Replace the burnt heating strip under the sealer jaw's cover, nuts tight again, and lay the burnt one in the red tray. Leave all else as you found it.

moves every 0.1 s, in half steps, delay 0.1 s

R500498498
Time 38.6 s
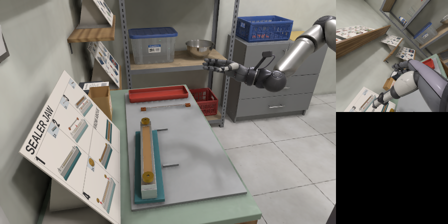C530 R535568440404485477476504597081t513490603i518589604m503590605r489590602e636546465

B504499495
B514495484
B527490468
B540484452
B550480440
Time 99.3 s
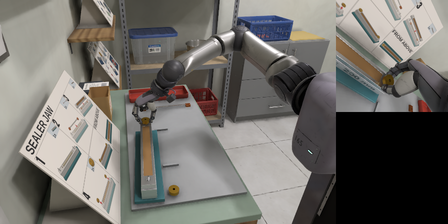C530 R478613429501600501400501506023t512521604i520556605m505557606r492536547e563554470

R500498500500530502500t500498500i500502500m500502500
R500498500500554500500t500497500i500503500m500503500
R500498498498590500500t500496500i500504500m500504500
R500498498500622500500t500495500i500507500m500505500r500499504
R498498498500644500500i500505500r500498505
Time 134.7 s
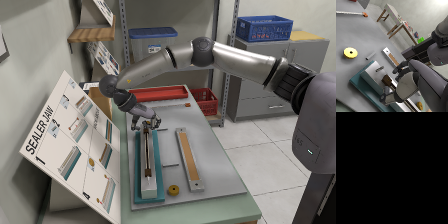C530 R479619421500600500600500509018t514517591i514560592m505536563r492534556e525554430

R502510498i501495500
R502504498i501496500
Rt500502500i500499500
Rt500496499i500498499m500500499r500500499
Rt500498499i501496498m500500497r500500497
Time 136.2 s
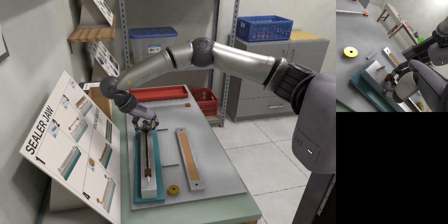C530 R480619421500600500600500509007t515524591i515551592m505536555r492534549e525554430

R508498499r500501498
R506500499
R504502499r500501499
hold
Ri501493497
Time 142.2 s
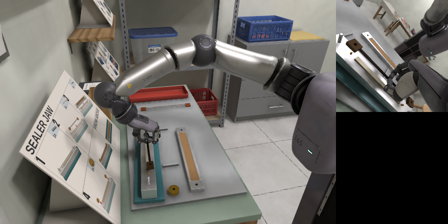C530 R483612395500600500600500508000t515531590i517543591m506537559r492535552e523549420

hold
hold
hold
R502490500
R503482508500496500500
R503482535500490500500
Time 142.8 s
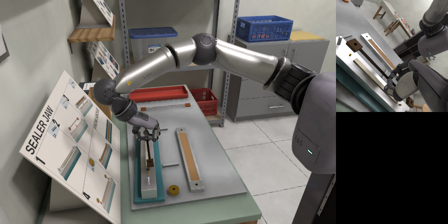C530 R483610395500600500600500508000t515531590i517543591m506537559r492535552e524549420

R505488563500484502500
R505494590500480502500
R507498604500474500500
R506498610500468500500
R506498612500464500500
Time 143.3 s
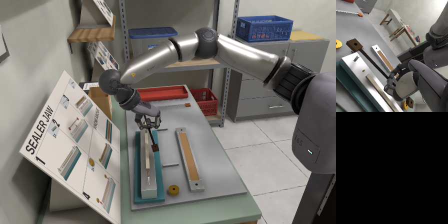C530 R484609413500600499597500523000t515531590i517543591m506537559r492535552e527546430

R506498614502458500500e529486551
R508496614502454500500e531476541
R508496614502450500500e532476541
R508496612500448500500e536480546
R508498614500444500500
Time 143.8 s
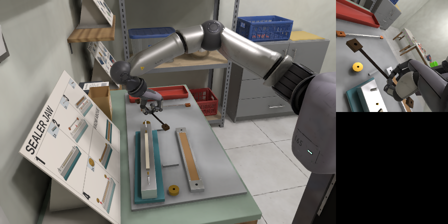C530 R485609436500600499585501553000t515531590i517543591m506537559r492535552e534543440

R506498614500442500500
R506498614502440500500
R506496612502440500500
R506498612502442500500
R506498612502442500500
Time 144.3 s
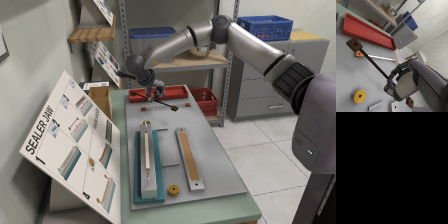C530 R486609460500600499556501583000t515531590i517543591m506537559r492535552e544542452

R506498614502444500500
R506498614502444500500
R506498614500448500500e564532560
R506498612500450502500
R506498614500456502500
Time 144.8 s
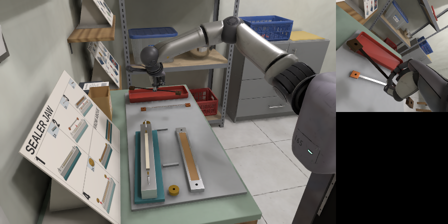C530 R487609484501600499520501598000t515531590i517543591m506537559r492535552e556547464

R506498614502460502500
R506498614502466500500
R506502610502470500500
R506516600502476500500
R504536581502480500500t502504498i500497499
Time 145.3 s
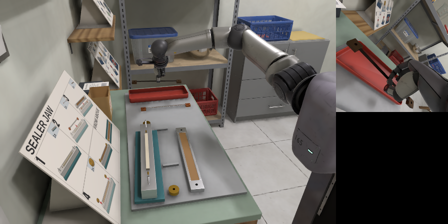C530 R488610507500600499495501600000t515531590i517543591m506537559r492535552e564554470

R504558553502486500500
R502570527
R501562508
R500546500
R500524498
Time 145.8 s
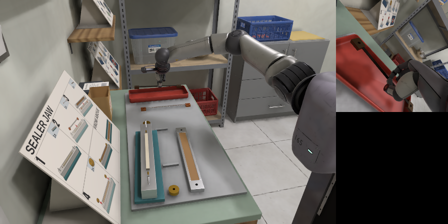C530 R489622515501600500489500599000t515531590i516543592m506537559r492535552e562558470

R502510498
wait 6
R500496498
hold
hold
hold
R501514496500492500500
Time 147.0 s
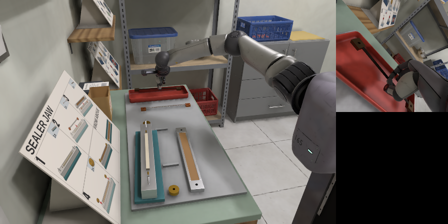C530 R489624515500600500489500599000t515531590i516543592m506537559r492535552e562558470

R498530498500484500500
R500542498500482500500
R500538498
R500524498
R500510498500498502500
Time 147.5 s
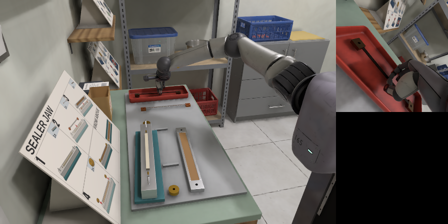C530 R488631515501600500481500598000t515531590i516543592m506537559r492535552e562560470

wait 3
Rt500502499i500499499
Rt499500500i500499500
Rt500498500i500502500
Rt500497500i500503500
Rt501495500i500505500
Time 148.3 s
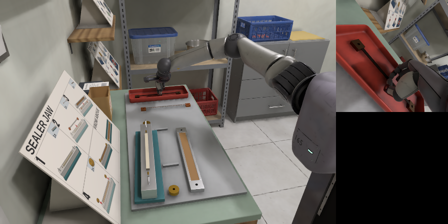C530 R488631515500600499481501598000t515530590i516545591m506537559r492535552e562561471

Rt500491501i499510500m500500501r500500501
Rm500500502r500500502
Rt499497500i499506500m500500503r500499502
Rt499501500r500499502
Ri499501500
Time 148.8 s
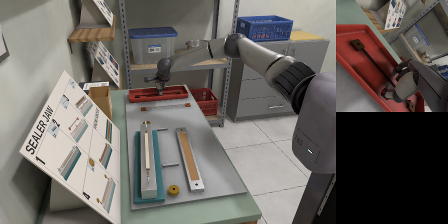C530 R488631515500600499480501598010t515523591i515554591m506537561r492534555e562561471

R500496498r500500501
R500492498m500500501
R501482496
R503470496
R503446494
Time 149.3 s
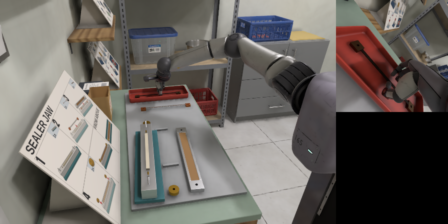C530 R488629515500600499480500598009t514524591i514555591m506536562r492534555e563560471

R503414490
R507396483504500503500e542512516
R511400465509498507500e551576524
R515410454514500512500e549618521
R520426432516502516500e539626512
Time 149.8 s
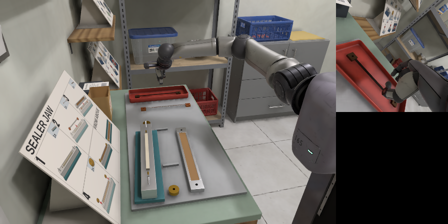C530 R489611510497600503479496598009t514524591i514555591m506536562r492534555e571569474

R532446404514504514500e538594503
R541484385505504505500e534548503
R541532385492504489500e520498505
R532576406483502479500
R519608438482502481500
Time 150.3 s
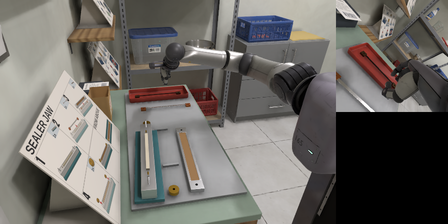C530 R495610490495600505482495598009t514524591i514555591m506536562r492534555e577579475

R509610465
R504590484
R503560492
hold
hold
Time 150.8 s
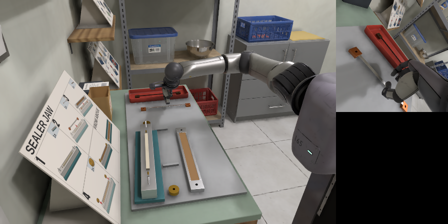C530 R497627486500600500482500598009t514524591i514555591m506536562r492534555e576578475

R500502498
hold
hold
R500510498506502501500
R500522498512504502500
R500530498
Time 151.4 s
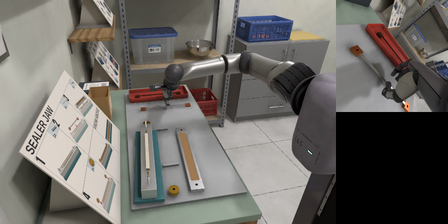C530 R497628486500600500482500598009t514524591i514555591m506536562r492534555e576578475

R500528498
hold
hold
R500500498
hold
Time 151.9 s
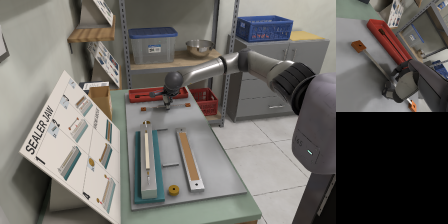C530 R497633486499600505484495599009t514524591i514555591m506536562r492534555e575576475

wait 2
Rt500504500i500496500
Rt500505500i500495500
hold
Ri500495500
Ri500495500
Rt500501500i501495500
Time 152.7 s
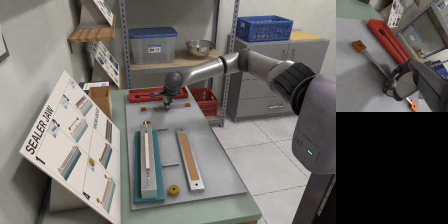C530 R497633486499600505484495599002t514528591i515549592m506536562r492534555e574576475

Rt500496500i501495500
Rt500499500i500499500
Rt501505497i501496497m500500499r500500499
Rt502512494i502492493m500500497r500500498
Rt502517491i503486490
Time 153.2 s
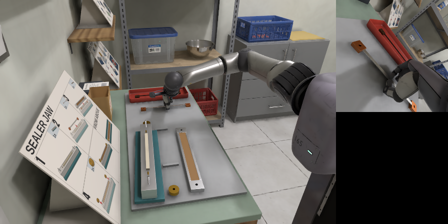C530 R497633486499600505484495599000t515530590i516544590m506537561r492534555e574576475

Ri503487492m500500497r500500497
Rt501512495i502489494m500500497
R500498500t501508497i502492496r500500498
R500494500t500505498i501495497m500500497r500500498
R500488500498500500500t500502499i500498498
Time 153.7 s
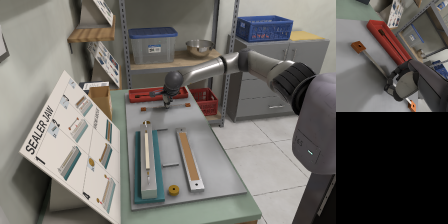C530 R496632486499600505484495599000t515532589i516543591m506537557r492534552e574576475

R500480500496500499500t500501500i500499499m499500500r500501499
R500466498494500499500
R502460498492500499500i500498499m500500502r500500501
R502466498
Rt501502499i501496498r500500502
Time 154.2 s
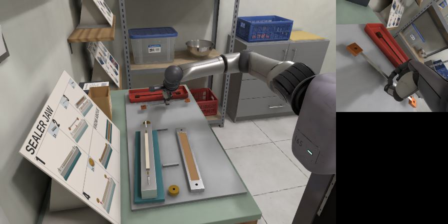C530 R497627486500600501484499599000t514532590i516544591m505537557r492534551e575577475

R500492498m500500501
hold
hold
hold
R500488498500504500500
R500474498500510500500
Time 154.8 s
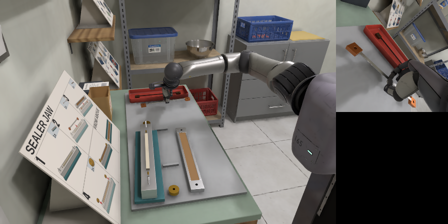C530 R497626486500600500484500599000t515531590i516543591m505537558r492535552e576577475

R500448498500518500500
R499426494500528500500
R496412473500538500500
R492414446500548500500
R486436411500558500500
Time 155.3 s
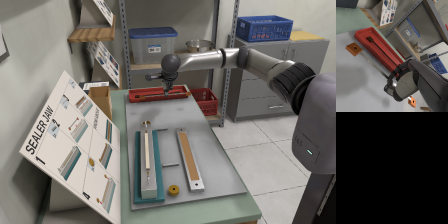C530 R496614484500600500501500600000t515531590i516543591m505537558r492535552e570568474

R482464384500566500500
R481488366500572498500e392390422
R480498360500578498500e389398403
R480500358500582498500e393410388
R480500358500586500500e401438385
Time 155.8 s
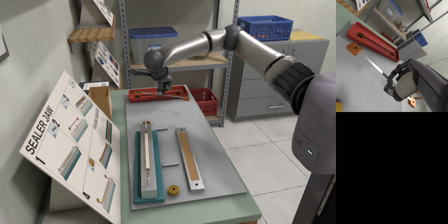C530 R492608460500600500548500588000t515531590i516543591m505537558r492535552e549546459

R480500358500586500500
R480500358500584502500
R480500358498580502500
R482500358498576502500
R480500360498568500500
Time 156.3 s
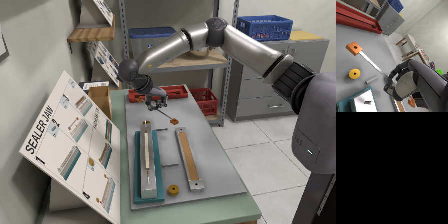C530 R487608431500600501589500546000t515531590i516543591m505537558r492535552e533544439

R480500360498562500500
R480500360498552500500
R483504366500544502500
R487520391500532502500
R491536422500522502500
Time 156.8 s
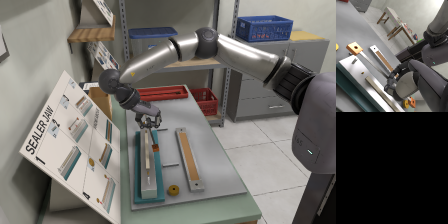C530 R483609403500600501600499508000t515531590i516543591m505537558r492535552e525548423

R494542459
R499536482498506500500
R501522494
hold
hold
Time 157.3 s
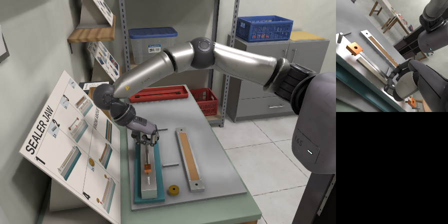C530 R482616396501600501600499500000t515531590i516543591m505537558r492535552e522552420

R502498498500500502500
hold
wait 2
R502498498
R502500498
R502502498498500500500
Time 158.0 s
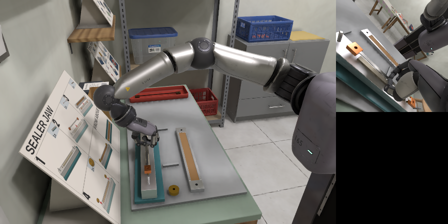C530 R482616396500600500600500500000t515531590i516543591m505537558r492535552e523552420

R502502498
R502502498
R502502498
R502504498
hold
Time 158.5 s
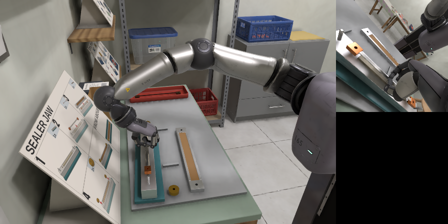C530 R482618396500600499600500500000t515531590i516543591m505537558r492535552e522553421

R502504498
hold
hold
R502500498
hold
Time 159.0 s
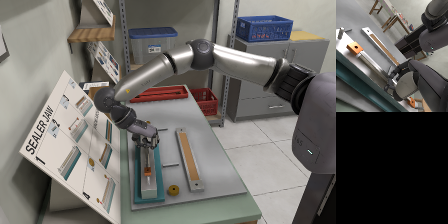C530 R482618396500600499600500500000t515531590i516543591m505537558r492535552e522553420

hold
hold
R504502499
R504506499
R504506499
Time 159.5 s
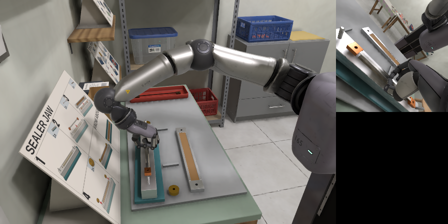C530 R482619396500600499600500500000t515531590i516543591m505537558r492535552e522553421

hold
hold
hold
R502498498t500502500
Rt500501500i500499500
Rt500499500i500501500
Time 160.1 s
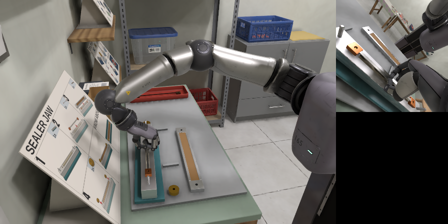C530 R482620396500600499600500500000t515531590i516543591m505537558r492535552e522553421

Rt500498500i500502500
Rt500496500i500504500
Rt500495500i500505500
Rt500492500i499511500m500500502r500500501
Rt500496500i498509500m500500503r500499502
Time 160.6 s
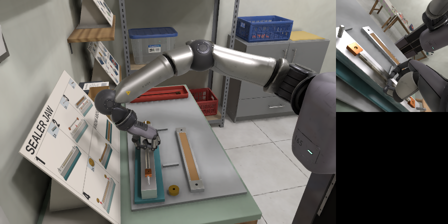C530 R482620396500600499600500500002t515527590i516547591m505537558r492535552e522554421

Ri498506500r500499502
Rm500500502r500500502
hold
R502494498r500500501
R502488498
R502474498
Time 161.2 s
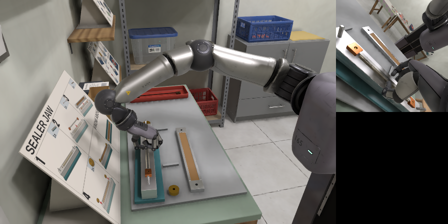C530 R482619396500600499600500500009t515524590i515555591m505536562r492534555e522553421

R502460498
R502450498
R502448498498502500500
R502460498
hold
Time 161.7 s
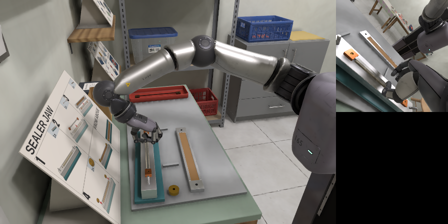C530 R482611396500600499600500500009t515524590i515555591m505536562r492534555e524549421

hold
hold
hold
Rt500499501i500501502m500500501
Rt500495507i500508509m499501510
Rt500482514i500521514m499508527
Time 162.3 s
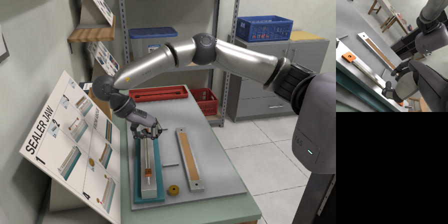C530 R482610396500600498600500500011t515523592i514557594m505536564r492534555e524549421

Rt500474513i503529511m499532540
Rt500472507m501551533
Rt498482501i504511500m501540517
Rt498490498i504505498m501526502
Rm500511499
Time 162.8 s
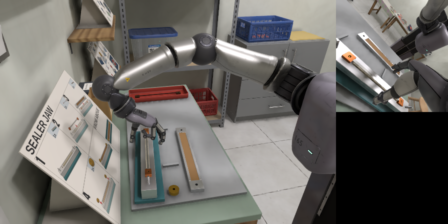C530 R482610396500600498600500500081t513492604i518587605m505583606r492534555e524549421

hold
hold
Rt500499500
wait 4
R520498503502498500500t500510501i500493500m500491500
R543498508502496500500i500490500m500488500
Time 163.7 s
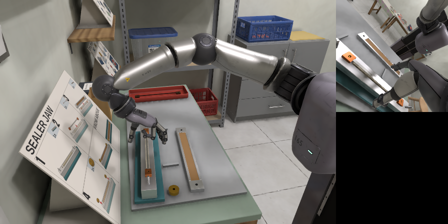C530 R482610396501600499600499500081t513491603i520585606m505588605r492534555e524549422

R584496518502492500500t500509501m500488500
R619494527502490500500t500507500i500498499m500495500
R643500533502488500500t500505501
R647514533502486500500t500515501i500495501m500494500r500500499
R616544525t500501500i500499500m500498500r500500501
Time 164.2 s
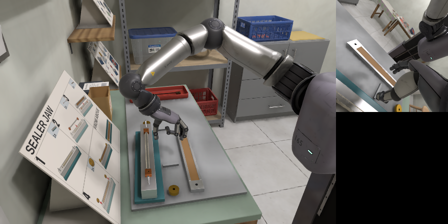C530 R505610401500600500600500507060t513504605i520576605m505576605r492534555e535540439

R575572515500492500500r500500501
R534582505r500500501
R512572502
R504544499t500499500
hold
